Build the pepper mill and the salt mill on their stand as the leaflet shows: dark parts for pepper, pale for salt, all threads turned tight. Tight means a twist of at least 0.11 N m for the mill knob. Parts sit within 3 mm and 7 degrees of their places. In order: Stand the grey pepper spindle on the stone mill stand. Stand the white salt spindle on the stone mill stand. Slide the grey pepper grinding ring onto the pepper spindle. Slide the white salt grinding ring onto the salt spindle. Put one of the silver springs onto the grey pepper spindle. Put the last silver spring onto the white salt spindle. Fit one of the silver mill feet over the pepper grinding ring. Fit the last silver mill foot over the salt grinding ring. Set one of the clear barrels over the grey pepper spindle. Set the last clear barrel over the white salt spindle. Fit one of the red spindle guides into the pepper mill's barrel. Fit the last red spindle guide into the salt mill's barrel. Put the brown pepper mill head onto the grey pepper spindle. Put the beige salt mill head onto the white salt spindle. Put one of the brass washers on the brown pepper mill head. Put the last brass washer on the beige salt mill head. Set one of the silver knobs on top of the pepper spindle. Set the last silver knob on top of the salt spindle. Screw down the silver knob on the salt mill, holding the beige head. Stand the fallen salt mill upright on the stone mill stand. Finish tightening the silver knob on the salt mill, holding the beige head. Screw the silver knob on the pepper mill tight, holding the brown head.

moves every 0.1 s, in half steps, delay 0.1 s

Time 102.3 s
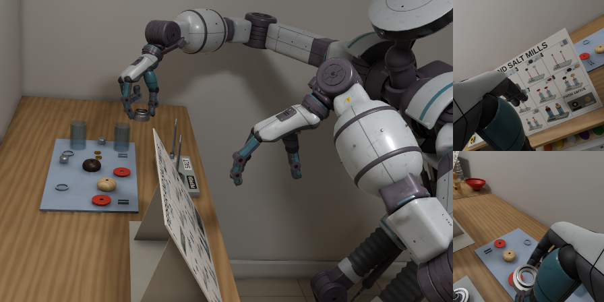C525 R461662641521593470419499441029t522523653i522590655m509556578e547618759 L543644530499600500595501532119t522514652i530370654m506370654e627648457

R586478543501512498500
R564496532501508498500
R543510522
R520512510499502497500
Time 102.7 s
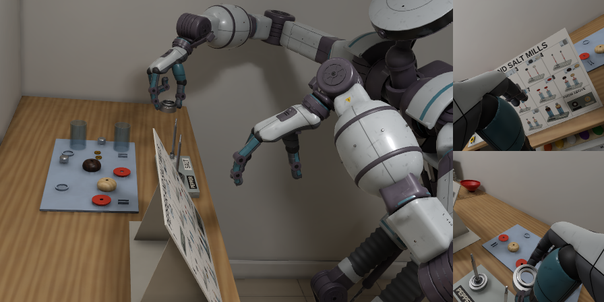C525 R478657650518593468414499449029t522523653i522590655m509556578e562617771 L544644530499600500595501532119t522514652i530370654m506370654e627648457

hold
R500502500501500498500
hold
hold
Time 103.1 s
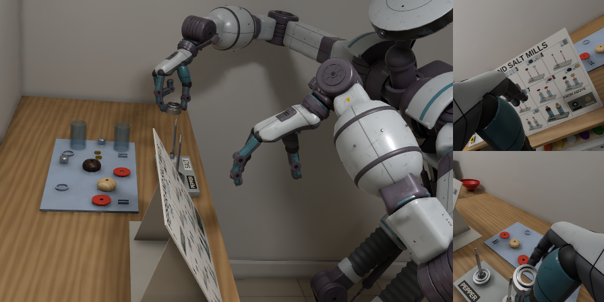C525 R481659651519593467413500450029t522523653i522590655m509556578e565617772 L543644530499600500595501532119t522514652i530370654m506370654e627648457

R501500494
R505500485
R511500474
R514500469
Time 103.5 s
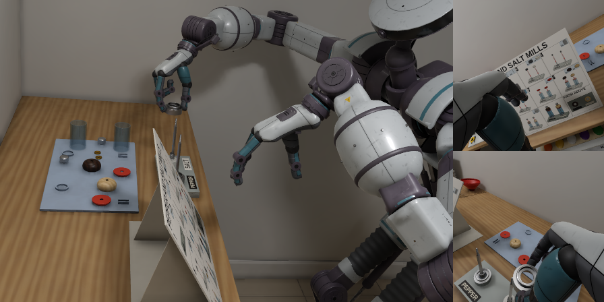C525 R481659650519593468414500450029t522523653i522590655m509556578e564617772 L544644530499600500595501532119t522514652i530370654m506370654e627648457

R513500473
R510502480
R505504489
R502508496
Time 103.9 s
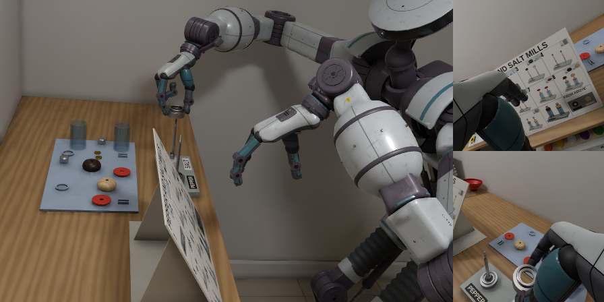C525 R483659645519593468414500450029t522523653i522590655m509556578e562617770 L544644530499600500595501532119t522514652i530370654m506370654e627648457

R500512500
R500516500
R500520500
R500524500
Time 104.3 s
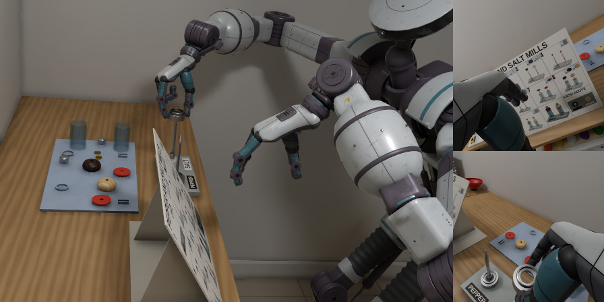C525 R484661644519593468414500450029t522523653i522590655m509556578e561618770 L544644530499600500595501532119t522514652i530370654m506370654e627648457

R500530500
R500538500
R500548500
R500560500e498504499
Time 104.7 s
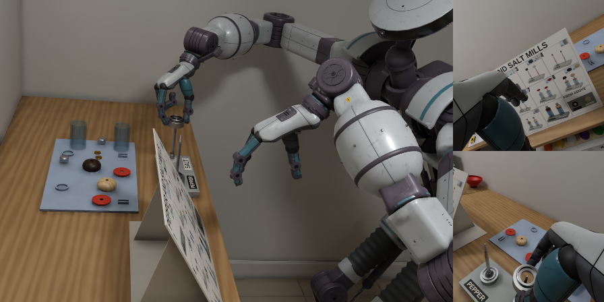C525 R484667644519593468414500450029t522523653i522590655m509556578e562619770 L544644530499600500595501532119t522514652i530370654m506370654e627648457

R500570500
R499574502
R499578502
R502578501
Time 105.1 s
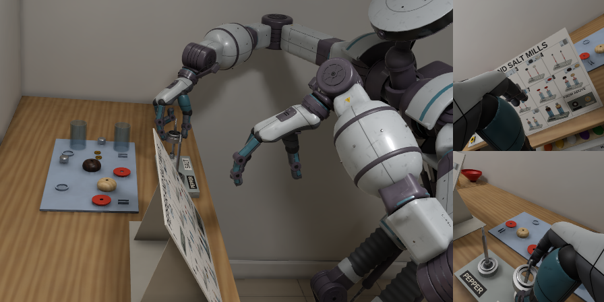C525 R484681644519593468414500450029t522523653i522590655m509556578e561621770 L544644530499600500595501532119t522514652i530370654m506370654e626648457

R500564500
R500550500
R500534500
R502524501
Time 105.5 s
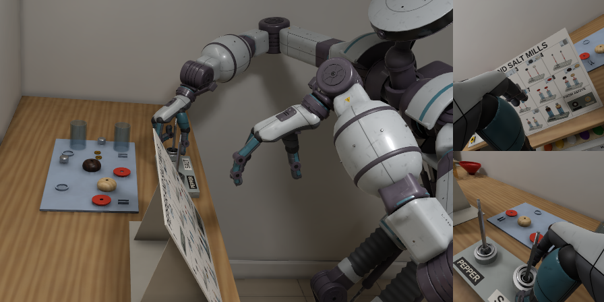C525 R484694644519593468414500450029t522523653i522590655m509556578e560624769 L543644530499600500595501532119t522514652i530370654m506370654e626648457

R500516500
R500512500
R500508500t502514498
R500506500
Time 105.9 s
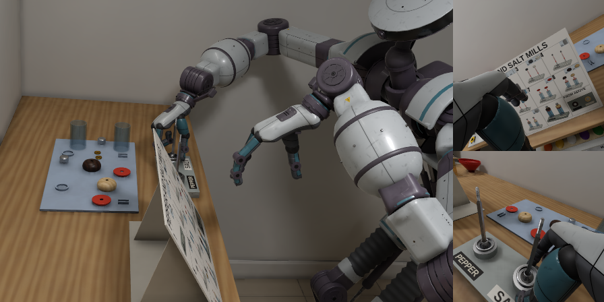C525 R484698644519593468414500450029t522523653i522590655m509556578e560625769 L544644530499600500595501532119t522514652i530370654m506370654e626648457

hold
hold
Rt501507499i501493499
Rt499500500i500499500
Rt500499500i500501500
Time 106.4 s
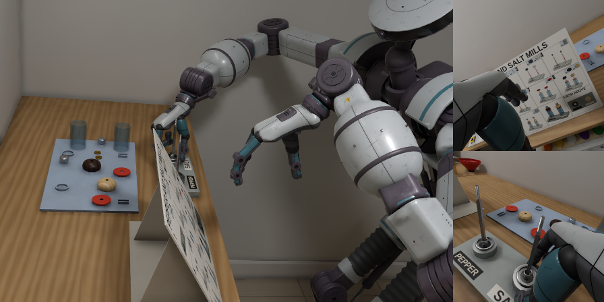C525 R484698644519593468414500450031t523522653i522591655m509556578e560625769 L544644530499600500595501532119t522514652i530370654m506370654e626648457

hold
Rt500499500i500501500
Ri500501500
Rt500495500i500505500m500500501
Rt499492500i499509500m500499506
Rt498491500i499510500m500500507
Rt498493500i499508500m500500507
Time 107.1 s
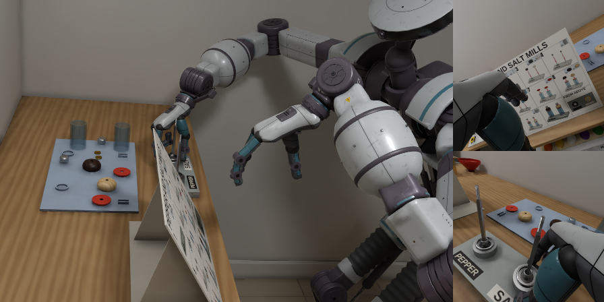C525 R484699644519593468414500450037t523519653i522596655m509556580e560625768 L544644530499600500595501532119t522514652i530370654m506370654e626648457

Rm500500507
Rt498497500m500499506
R500492500t498498500i500497500m500499505
R500472500i500496500m500499503
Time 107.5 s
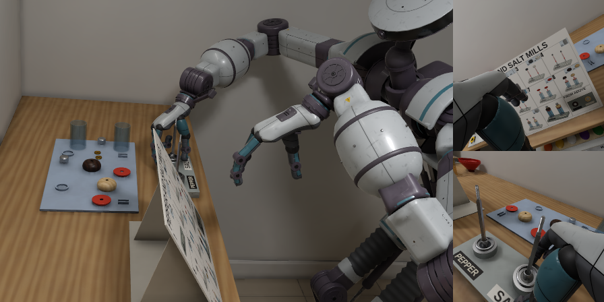C525 R484698644519593468414500450045t522514653i521603655m509555590e559625768 L544644530499600500595501532119t522514652i530370654m506370654e626648457

R493446505t499501500
R481424515t500504500e508478506
R463422529t501504500
R444434544504502502500
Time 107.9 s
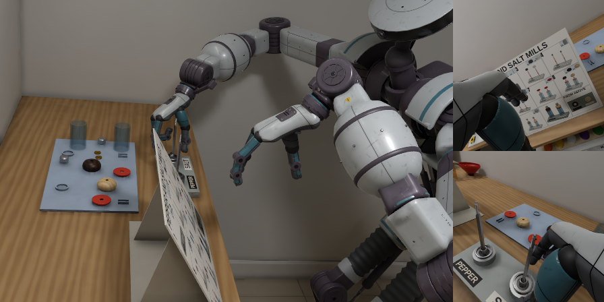C525 R482689645519593468414500450043t520513653i521600655m509554592e561623769 L544644530499600500595501532119t522514652i530370654m506370654e626648457

R427454555505506503500
R420466561509510504500
R418474561511512505500
R418480561514512507500
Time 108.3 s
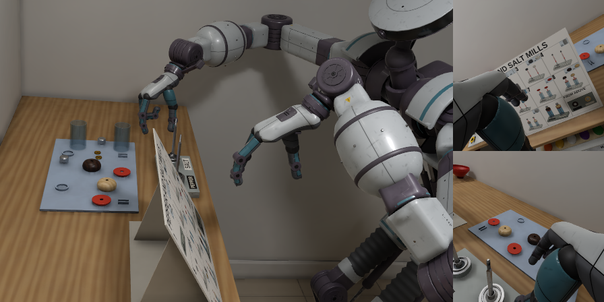C525 R469679655516594470412500453040t521516653i521599655m509554592e561620769 L544644530499600500595501532119t522514652i530370654m506370654e626648457

R418484560514512507500
R421488559513512506500e481488488
R431490553511510505500e483488489
R445492542509506504500
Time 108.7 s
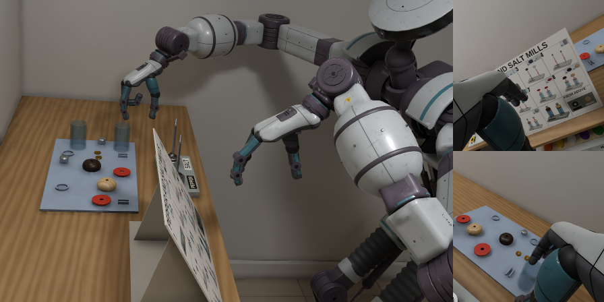C525 R453675668510597477408500460040t521516653i521599655m509554592e557619767 L544644530499600500595501532119t522514652i530370654m506370654e626648457

R465496525505504503500
R483496512
hold
hold
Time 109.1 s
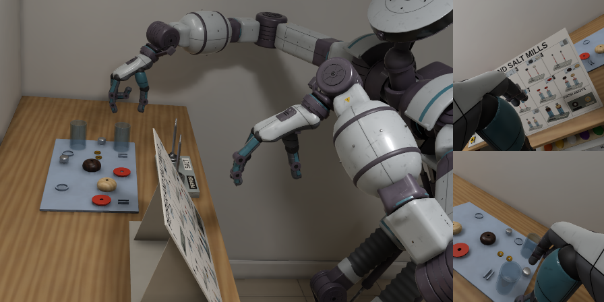C525 R444674674508598480407500463040t521516653i521599655m509554592e555618766 L543644530499600500595501532119t522514652i530370654m506370654e626648457

hold
hold
hold
R497508479
R492518458
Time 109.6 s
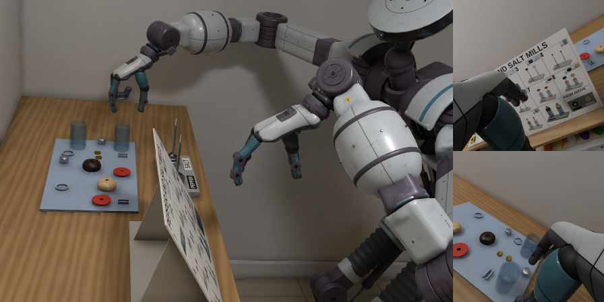C525 R444674674508598481407500463040t521516653i521599655m509554592e555618766 L544644530499600500595501532119t522514652i530370654m506370654e626648457

R490532448
R489540456
R493540474
R498536490
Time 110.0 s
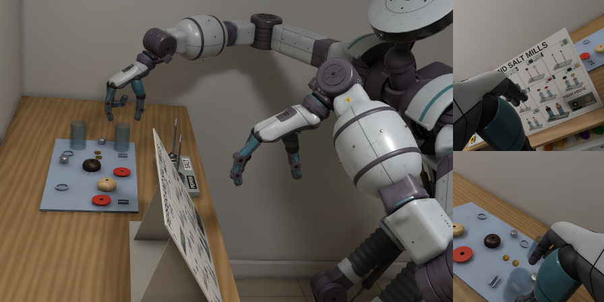C525 R443679665508598481407500463040t521516653i521599655m509554592e550620762 L543644530499600500595501532119t522514652i530370654m506370654e626648457

R502534501
R502530501
R500520500
hold
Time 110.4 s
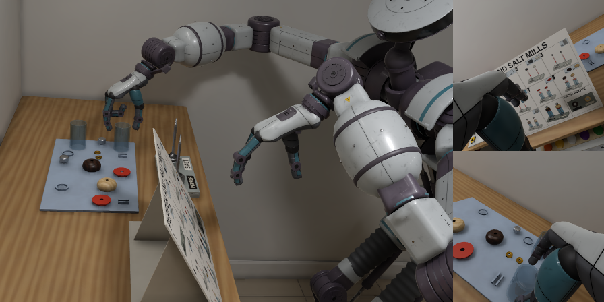C525 R443687664508598481407500463040t521516653i521599655m509554592e549622761 L544644530499600500595501532119t522514652i530370654m506370654e626648457

hold
hold
hold
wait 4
Rt500503500i500496500
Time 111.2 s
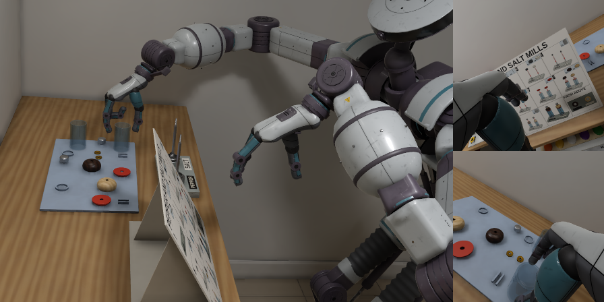C525 R442687664508598481407500463040t521516653i521599655m509554592e549622761 L544644530499600500595501532119t522514652i530370654m506370654e626648457

Rt500507500i500493500
Rt500510500i501490500
Rt500511500i501489500
Rt500510500i501494500
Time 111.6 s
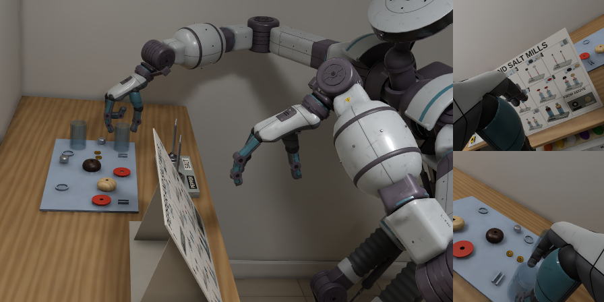C525 R442687664508598481407500463029t521523653i522592655m509554592e549622761 L544644530499600500595501532119t522514652i530370654m506370654e626648457

Rt501500500i500497500
Rt501503499i501493498m500500498
Rt501506499i501489498m500499496
R500492500t500508498i501491498
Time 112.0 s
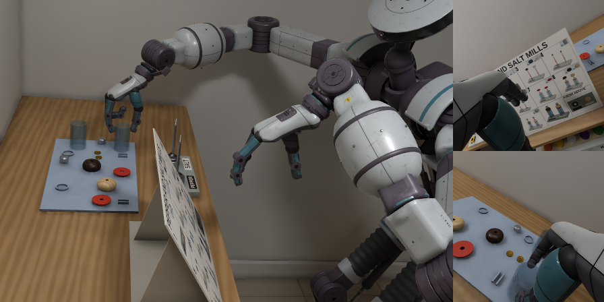C525 R442687664508598481407500463029t522523653i522590655m509554591e549622761 L544644530499600500595501532119t522514652i530370654m506370654e626648457

R502478501t500511499i501491499m500500496
R507454495m500500496
R518430482m500500496
R536416464500498500500t501510498i501490498m500500496e502478501
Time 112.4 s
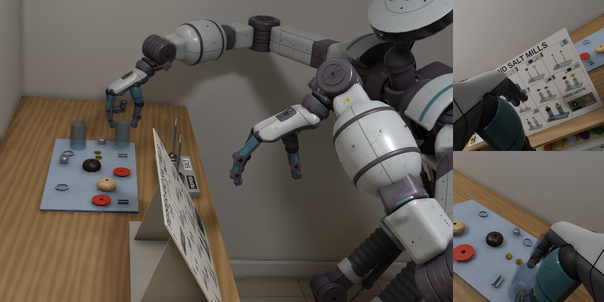C525 R443681664507598480407500463027t521524653i522590655m509554586e549621761 L543644530499600500595501532119t522514652i530370654m506370654e626648457

R551416447500494500500e500474500
R565424434500488500500m500500496e496476496
R573438427501482498500e492484494
R572440424500478500500
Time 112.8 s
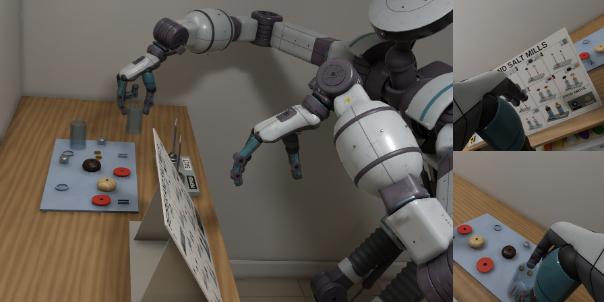C525 R454666653508598481409500459028t521524653i522589655m509554582e550617762 L544644530499600500595501532119t522514652i530370654m506370654e626648457

R574448423501476498500m500501498
R575448422499476497500
R577450422499476497500
R574452423500478500500e477482479
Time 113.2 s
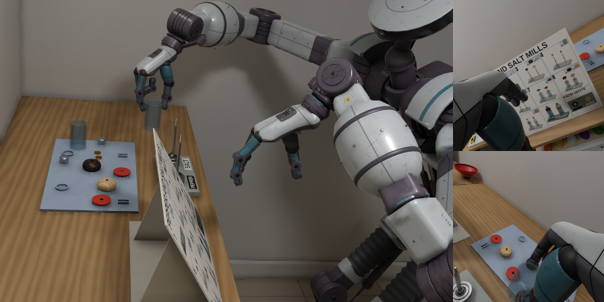C525 R469655637511598483417500445028t521524653i522589655m509555579e547615759 L544644530499600500595501532119t522514652i530370654m506370654e626648457

R569456430500480500500e476480477
R557462439498486499500e478484478
R543470455499490497500e482484482
R528484471e489490490
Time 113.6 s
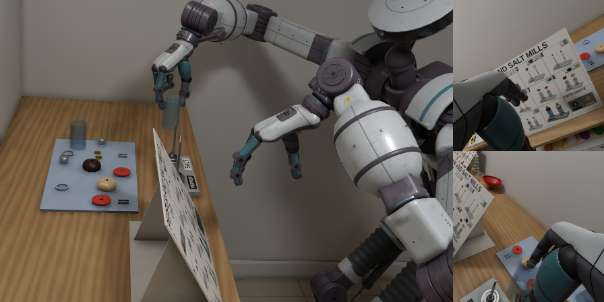C525 R482646624513598484424500435028t521524653i522589655m509555579e542611755 L544644530499600500595501532119t522514652i530370654m506370654e626648457

R513490487
R504500497
hold
hold
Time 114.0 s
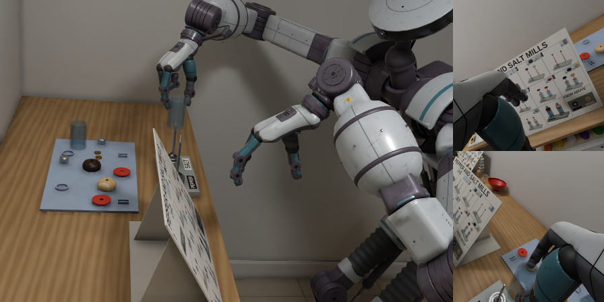C525 R485645621514598485425500434028t521524653i522589655m509555579e541610753 L544644530499600500595501532119t522514652i530370654m506370654e626648457

R505500494
R510500485
R517502475
R520502470
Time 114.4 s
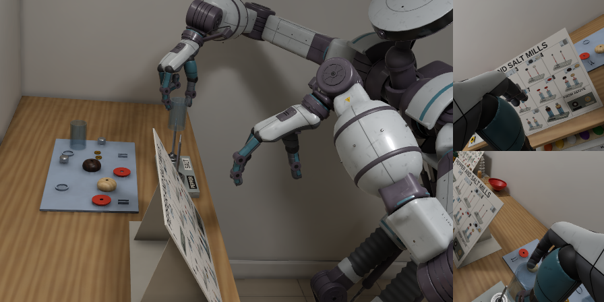C525 R486645620514598484425500434028t521524653i522589655m509555579e540610753 L544644530499600500595501532119t522514652i530370654m506370654e626648457

R518500473
R513500479
R507504490
R502508496
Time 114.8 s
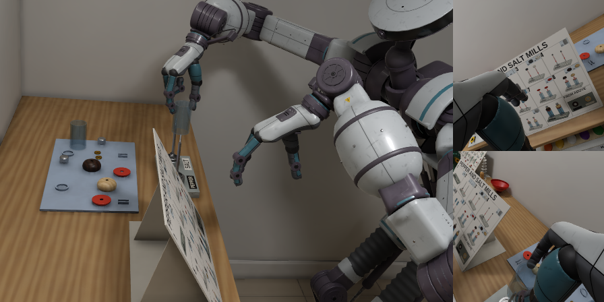C525 R490645615514598485425500434028t521524653i522589655m509555579e537610750 L544644530499600500595501532119t522514652i530370654m506370654e626648457

R500512500
R500514500
R500518500
R500522500
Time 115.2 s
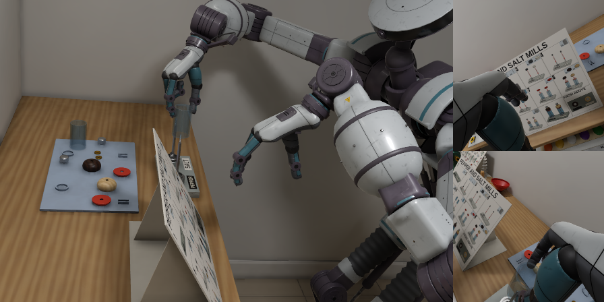C525 R490648615514598485425500434028t521524653i522589655m509555579e537611750 L544644530499600500595501532119t522514652i530370654m506370654e626648457

R500532500
R500540500
R500550500e503512504
R500560500e503514504
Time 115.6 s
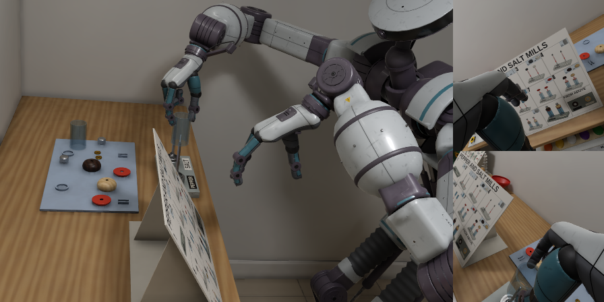C525 R490653614514598485425500434028t521524653i522589655m509555579e537613750 L544644530499600500595501532119t522514652i530370654m506370654e626648457

R500570500e503522504
R500576500e504524506
R498570499
R500562500
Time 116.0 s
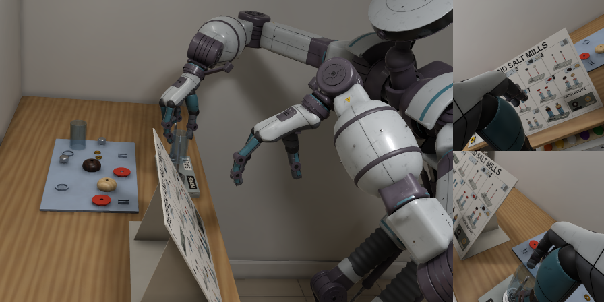C525 R490668614514598484425500434028t521524653i522589655m509555579e538617751 L543644530499600500595501532119t522514652i530370654m506370654e626648457

R500550500
R500534500
R500522500
R500514500
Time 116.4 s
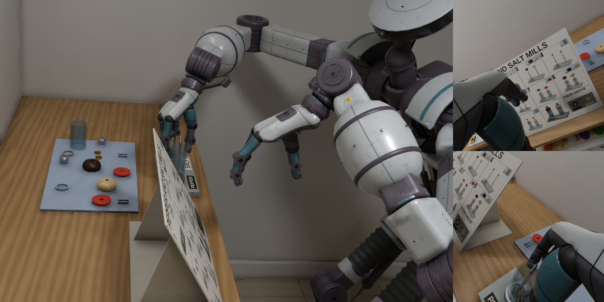C525 R490678614514598485425500434028t521524653i522589655m509555579e538620751 L544644530499600500595501532119t522514652i530370654m506370654e626648457

R500510500
R500510500
hold
Rt502509499m500501499
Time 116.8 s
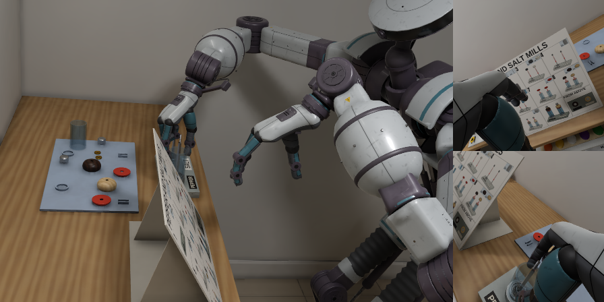C525 R490680614514598484425500434028t521524653i522589655m509555579e538621750 L544644530499600500595501532119t522514652i530370654m506370654e626648457

R500502500
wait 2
Rt500505499i500495499
Rt499500500i500500501
Rt500499500i500501500
hold
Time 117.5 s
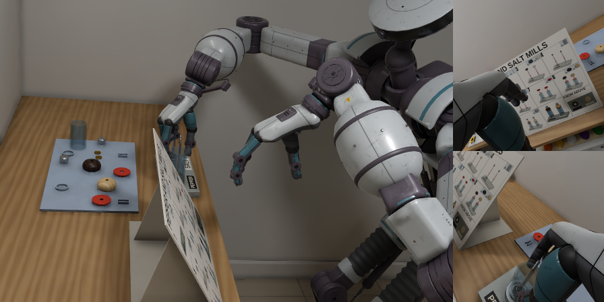C525 R490680614514598484425500434030t522523653i522591655m509556578e538621750 L544644530499600500595501532119t522514652i530370654m506370654e626648457

Rt500499500i500501499
Rt500499500
Rt500495500i499505500m500500501
Rt500493500i500508500m500499507
Rt500495500
Rt500499500m500500507
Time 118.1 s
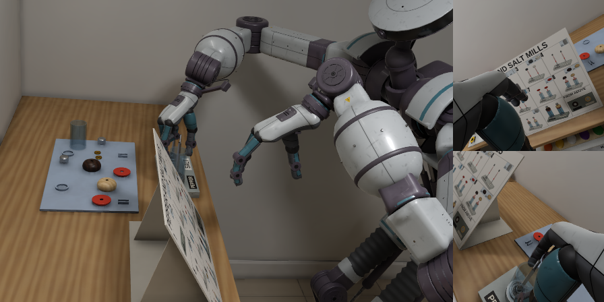C525 R490680614514598485425500434037t522518653i521596654m509555580e538621750 L544644530499600500595501532119t522514652i530370654m506370654e626648457

Ri500501500m500500507
Rm500500507
R500488500t499500500
R500464500
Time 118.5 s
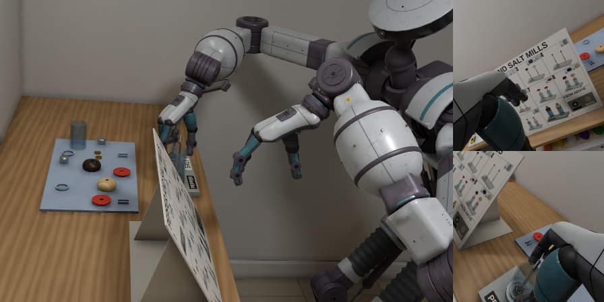C525 R490680614514598485425500434040t522517653i522599654m509555590e538621750 L544644530499600500595501532119t522514652i530370654m506370654e626648457

R489438508m500500501e503474504
R470422520e508470511
R443430538e510478512
R419456553500504500500e512488513
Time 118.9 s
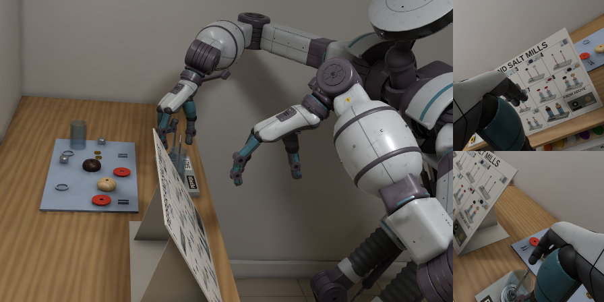C525 R487670616514598484425500434040t521517653i522599654m509555592e539618751 L544644530499600500595501532119t522514652i530370654m506370654e626648457

R407488565500508500500e511494510
R401500569500510500500
R401510569500512500500
R401514567500514500500
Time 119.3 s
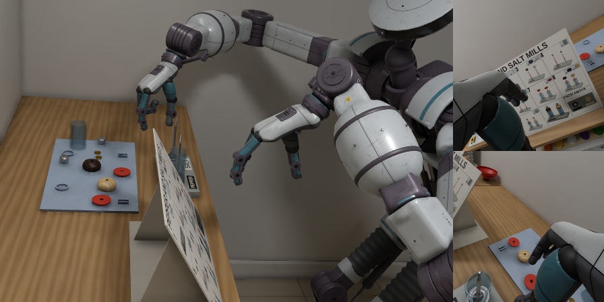C525 R472664626513598484423500437040t521517653i522599654m509555593e541616753 L543644530499600500595501532119t522514652i530370654m506370654e627647457

R401516567501516503500
R404518566501516503500
R403516568501516503500e489502490
R403516568500516500500e487500487
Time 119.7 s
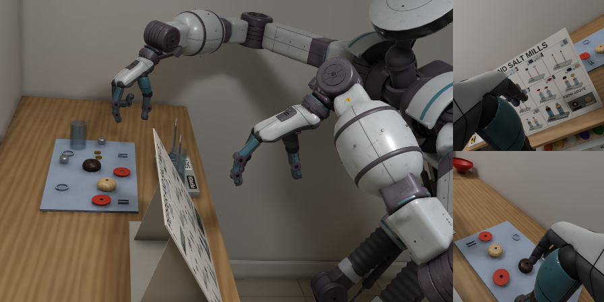C525 R450667641512598482416500445040t521517653i522599654m509555593e540618753 L544644530499600500595501532119t522514652i530370654m506370654e627648457

R401516567500514500500e484502483
R402514565501514503500e479504478
R404520566501514503500e475508474
R405516564501514503500e472508470
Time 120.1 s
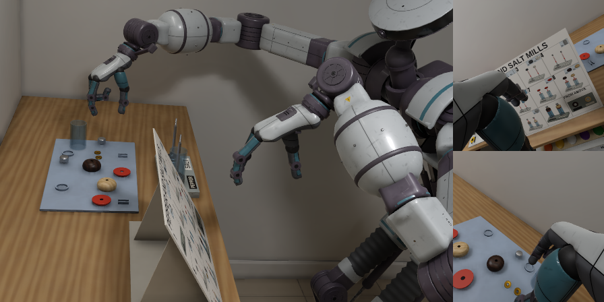C525 R430670655511598481411501454040t521517653i522599654m509555593e537618750 L544644530499600500595501532119t522514652i530370654m506370654e626648457

R413512557501510503500e471508468
R433512545502508501500e480506474
R457508528e485502481
R480504512
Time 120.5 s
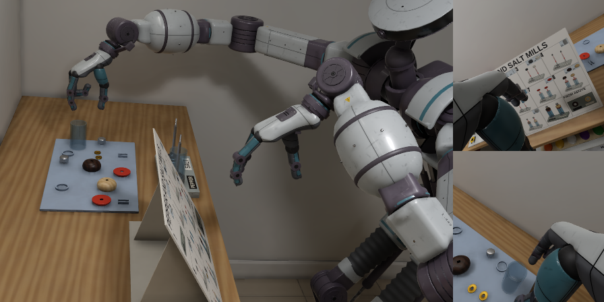C525 R413673667509598480408501460040t521517653i522599654m509555593e532620744 L543644530499600500595501532119t522514652i530370654m506370654e626648457

hold
hold
hold
R498508477
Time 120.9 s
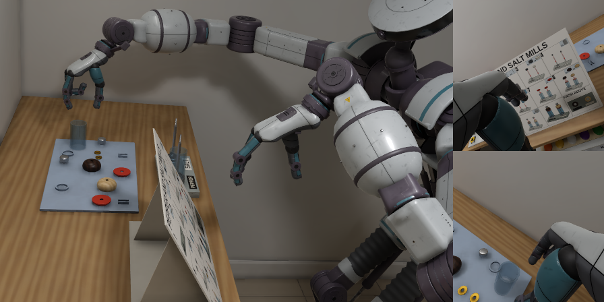C525 R411674668509598481408500461040t521517653i522599654m509555593e531620742 L544644530499600500595501532119t522514652i530370654m506370654e626648457

R495516457
R494530445
R494540454
R497544470
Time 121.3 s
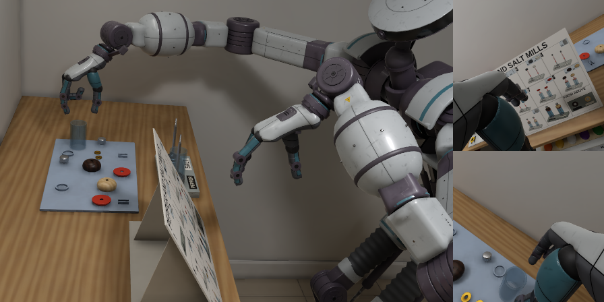C525 R410677662508598481408500461040t521517653i522599654m509555593e529621739 L544644530499600500595501532119t522514652i530370654m506370654e626648457

R499540488
R500534500
R502530501
R500520500
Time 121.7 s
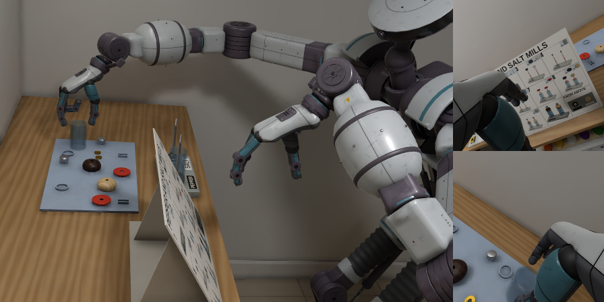C525 R409685658509598481408501461040t521517653i522599654m509555593e527625737 L543644530499600500595501532119t522514652i530370654m506370654e626648457

hold
hold
hold
Rt500502500i500498500
